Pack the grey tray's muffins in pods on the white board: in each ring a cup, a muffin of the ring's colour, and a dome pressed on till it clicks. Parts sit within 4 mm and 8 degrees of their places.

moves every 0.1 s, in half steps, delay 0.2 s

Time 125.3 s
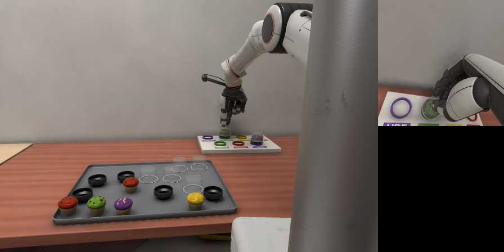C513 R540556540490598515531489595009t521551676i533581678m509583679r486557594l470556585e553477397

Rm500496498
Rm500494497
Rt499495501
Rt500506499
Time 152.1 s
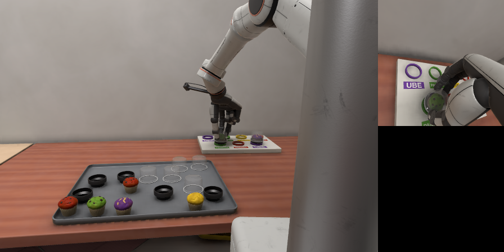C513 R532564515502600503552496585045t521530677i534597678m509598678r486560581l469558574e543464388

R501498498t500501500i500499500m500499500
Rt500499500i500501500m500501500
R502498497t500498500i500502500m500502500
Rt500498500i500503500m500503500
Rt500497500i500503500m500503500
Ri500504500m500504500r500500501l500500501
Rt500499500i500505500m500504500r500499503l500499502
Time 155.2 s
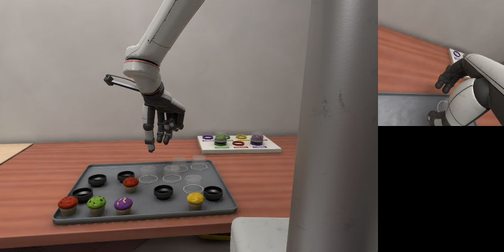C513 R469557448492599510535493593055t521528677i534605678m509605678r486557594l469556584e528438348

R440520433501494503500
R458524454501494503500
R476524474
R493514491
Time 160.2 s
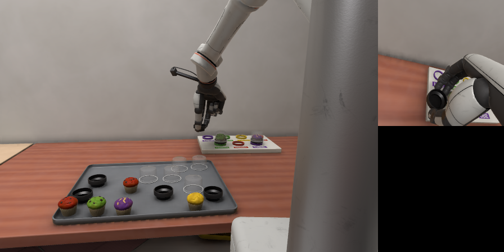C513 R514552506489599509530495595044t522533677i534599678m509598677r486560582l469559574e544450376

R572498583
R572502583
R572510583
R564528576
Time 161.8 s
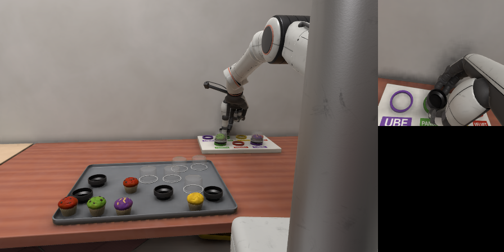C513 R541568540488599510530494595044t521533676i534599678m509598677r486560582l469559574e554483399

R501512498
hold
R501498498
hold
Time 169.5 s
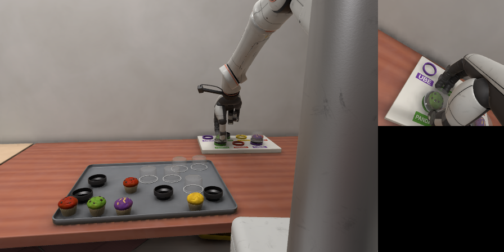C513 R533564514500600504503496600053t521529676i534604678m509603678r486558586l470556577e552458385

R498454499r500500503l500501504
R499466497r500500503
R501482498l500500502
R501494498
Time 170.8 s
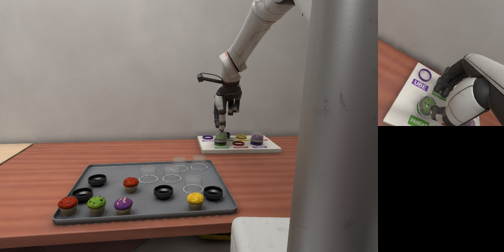C513 R533555514500600504503496600019t521545677i534587678m509585678r486558594l470555584e552455382

Rt500503500i500496500m500498500
Ri500499500m500499500
Rt501506498i499495499m500495498r500500498l500501498
Rt500501500i499500500m500499500r500499500l500501500
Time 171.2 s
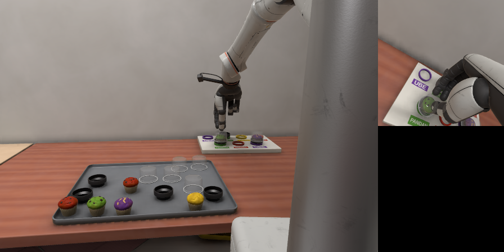C513 R533555514500600504503496600010t521550677i534582678m509582678r486558594l470555584e552455382

Rt500507498i499497499m500497499r500500498l500500498
Rt499498501i500501501m500502501r500500501l500499501
Rt500501500i500499500m500499500
R501498498t500497501i501501501m500502501
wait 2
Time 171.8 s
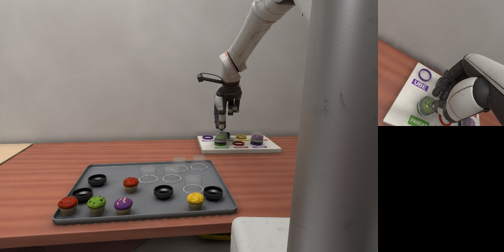C513 R532555514500600504503496600007t521553676i534581678m509581678r486557593l469555584e552455382

hold
R501498498502500501500
hold
hold
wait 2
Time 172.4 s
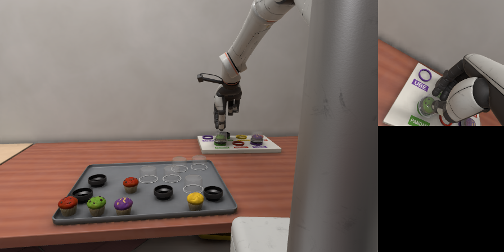C513 R532555514500600504503496600007t521552676i534581678m509581678r486557593l469555584e552455382

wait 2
R499498497
R499500497
R501502498
hold
R501502498
R501504498
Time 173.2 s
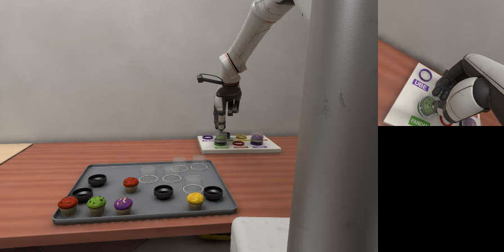C513 R532556514500600504503496600007t521552676i534581678m509581678r486557593l469555584e552455382

R502508497
R502510497
R502514497
R503520495t500499501
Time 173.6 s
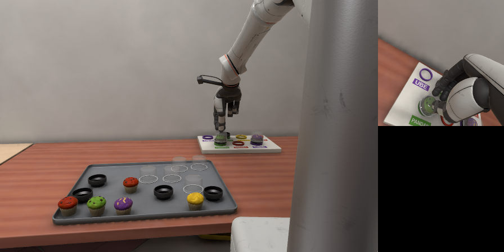C513 R532557514500600505503495600007t521552676i534581678m509581678r486557593l469555584e552455383

R503526495
R502532492
R502536492m500502501
R502536492m501503502
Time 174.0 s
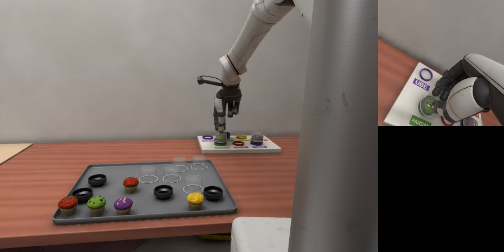C513 R532557514500600505503495600008t521551677i534582678m509579677r486557593l469555584e552456383

Rt501500500m501504502
Ri499499499
hold
Ri499498499m500504503
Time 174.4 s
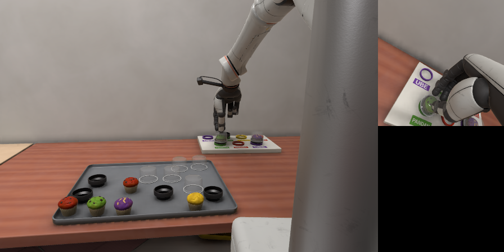C513 R532557514500600505502495600008t521552677i534582678m509580677r486557593l469555584e552456383

R503522495t501493500i499504499m500511503
R504500498t501486500i499511499m500518503
R503486499t501478500i500518499m500526502
R503480499t500478500i499522499m500531501
R501484498t500488500i500513500m500515499
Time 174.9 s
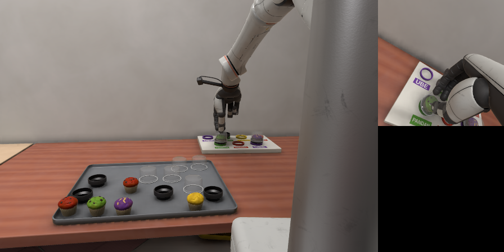C513 R532557514500600504503496600025t522543677i533590677m509590678r486557593l469555584e552455383

Rt500497500i500504501m500501499
Ri501498501m500492500
hold
hold
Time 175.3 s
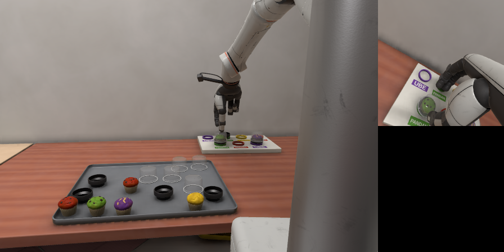C513 R532555514500600504503496600057t522528676i533605678m509609678r486557593l469555584e552455382

hold
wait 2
R504498498
hold
hold
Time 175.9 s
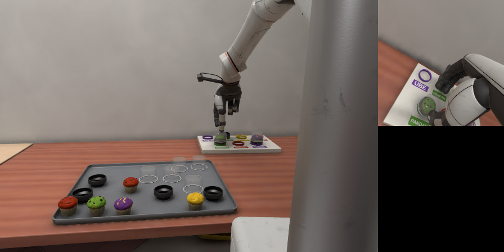C513 R532555514500600504503496600053t522529676i534604678m509604678r486557593l469555584e552455382

R501500498
hold
hold
hold
hold
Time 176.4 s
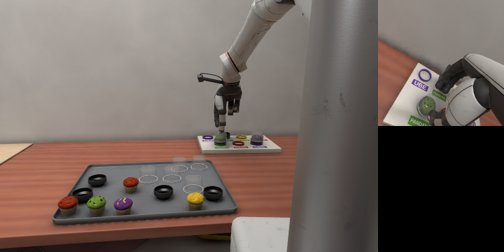C513 R532555514500600504503496600053t522529676i534604678m509604678r486557593l469555584e552455382

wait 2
R501508498
R501518498
R499530497498500499500
R501532498
R501526498
R502518497
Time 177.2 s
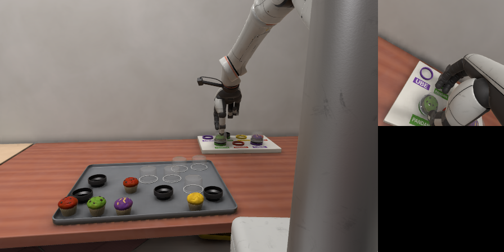C513 R532560514500600503503497600053t522529676i534604678m509604678r486557593l469555584e552457384

R501506498
R501500498
hold
hold
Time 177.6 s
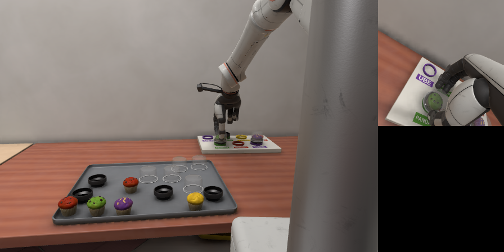C513 R532564514501600504503496600053t522529676i534604678m509604678r486557593l469555584e551458385

Rt500504500i500496500m500495500
hold
Ri500496500m500494500
Rt499499500i500496500m500494500
Rt500502500i500499500m500499499
Rt500505499m500499499r500500497l501501497
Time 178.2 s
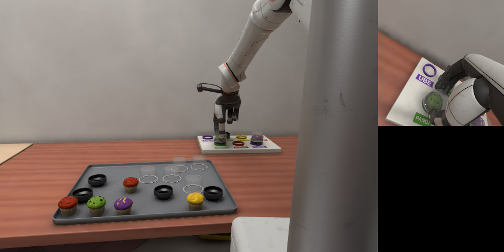C513 R532564514501600504503496600047t522532677i534600678m509599678r486557593l469555584e551458385

R502496497r500500496l501501496
R501488498t500507499i500498500m500497499r500500496
R501486498t500505499r500500496l501501496
Rr500500496
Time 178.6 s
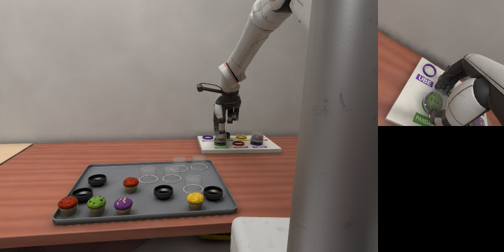C513 R532563514501600504503496600046t522533676i534601678m509599678r486557590l470556581e552458385

Rr500501496l500501497
Rl500501498
Rr499501498
Rr499502498
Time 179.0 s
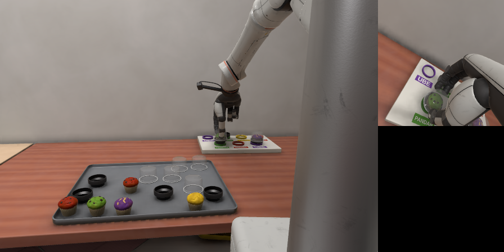C513 R532562514501600504503496600045t522533676i534600678m509599678r486558585l470558577e552457384

R503500499
R503506499
R502508497
hold
R501498498
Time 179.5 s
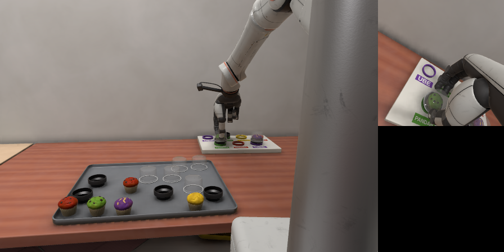C513 R532564514500600503503497600045t522533676i534600678m509599678r486559584l469558576e552458385

hold
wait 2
Rt500502500i500499500m500498500
Rt499500500i500499500m500499500
Rt500499500i500501500m500501500
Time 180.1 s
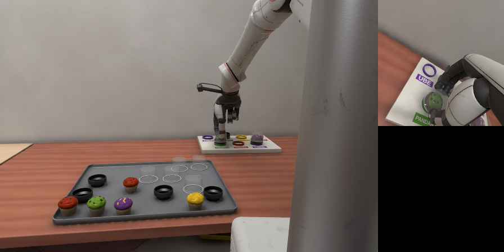C513 R532564514500600504503496600045t522533676i534600678m509599678r486559584l469558576e552458385

Rt500499500i500502500m500502500
Rt500498500i500503500m500503500
hold
Ri500502500m500503500r500499502l500499502
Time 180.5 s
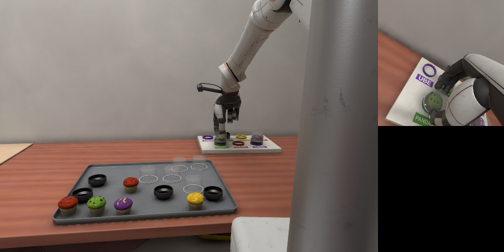C513 R532564514501600504503496600050t521530676i534602678m509601678r486559584l469558576e552458385

Rr500498504l501498504
R501488498r500498507l501498504
R501474498r500499507l501498504
R500452496r500500503l500500502
R497428489r500500503l500500503
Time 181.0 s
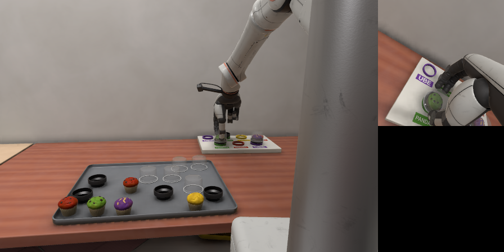C513 R532562514501600504503496600053t521530676i534604678m509604678r486557589l470556580e552457384

R481424470501500503500
R461442441l501500502
R448472420499500502500
R441490411499500502500
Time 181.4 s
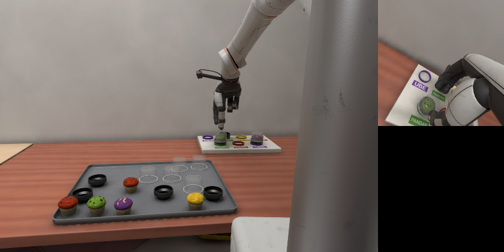C513 R529549509499600505503495600053t521530676i534604678m509604678r486557593l469555584e551448376

R441502408499500502500
R442508409499500502500
R442510409498500503500
R440512410
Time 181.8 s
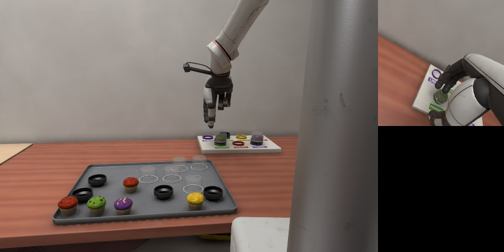C513 R516547490498600506503494600053t521530676i534604678m509604678r486557594l470555584e548439363

R441512411498500503500
R441510411
R441510408498498503500
R441512408498498503500
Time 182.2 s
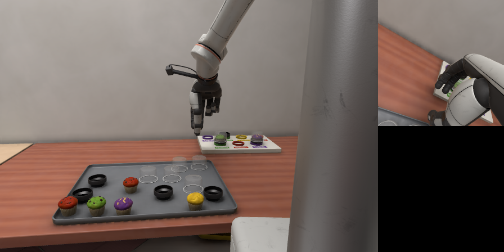C513 R503549471496600506503494600053t521529676i534604678m509604678r486557594l470555584e546434352

R442512409498500503500
R442510409498500503500
R441510411
R440512410498500503500
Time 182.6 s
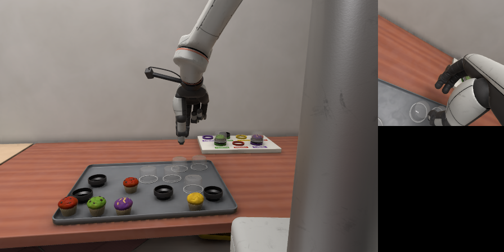C513 R490551452493600506503494600053t521529676i534604678m509604678r486557594l470555584e545430342

R441512411
R442512409498498503500
R441510411500498504500
R441510411
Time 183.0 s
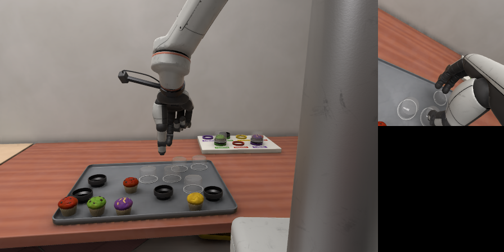C513 R476553433492599507503494600053t521529676i534604678m509604678r486557594l470555584e543429336

R441512411
R440512410498500503500
R440512410
R441512411498498503500
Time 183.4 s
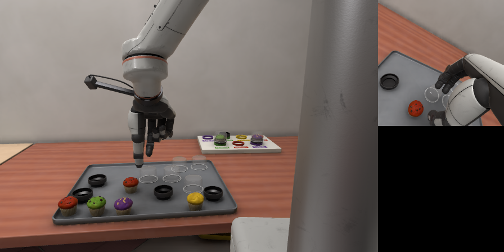C513 R463555413490599507503493600053t521529676i534604678m509604678r486557594l470555584e540429331

R443518417498498503500
R447524421
R458526438498498503500
R474526461
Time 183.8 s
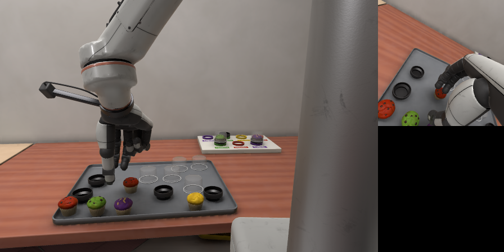C513 R450559394487599508503493600053t521529676i534604678m509604678r486557594l470555584e533430327

R491520483
R499508495
hold
hold
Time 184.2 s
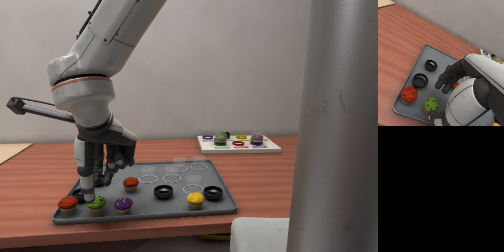C513 R445564387486599507503493600053t521529676i534604678m509604678r486557594l470555584e529432327

hold
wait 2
R502500501
R501500503
hold
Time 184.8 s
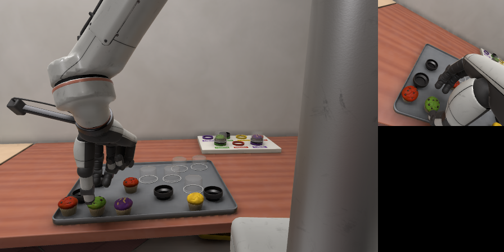C513 R445564387486599507503494600053t521529676i534604678m509604678r486557594l470555584e529432327

hold
hold
R503510499i499498500m500499500
R504520498t500504499i499496499m500497499r500500498l500500499
R501530498t500502500i500497500m500497500r500500501l500500501
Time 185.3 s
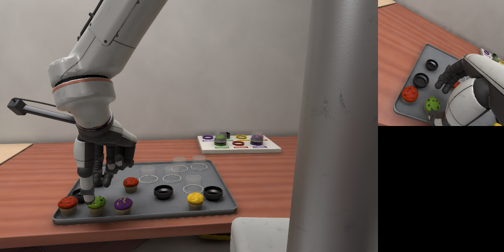C513 R445564387486599507503494600053t521529676i534604678m509604678r486557594l470555584e529432327

R500532500m500499500r500500501
R503526499t500503500i500498500m500498500r500500498l501501498
R503518499t500499500i500499500m500499500r500500499l501500500
R503508499t500503499i500497499m500497499r500500499l500500499
